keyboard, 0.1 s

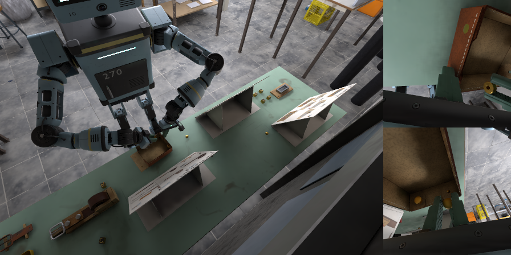R -186 921 533, 48 76 43, -59 -8 80, 17. L -133 960 577, -31 92 -22, -72 -38 -57, 0. Base. Camera 1795, 3 83 55, 100 -3 0

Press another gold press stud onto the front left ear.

R> d4 f5 w3 q1 x17
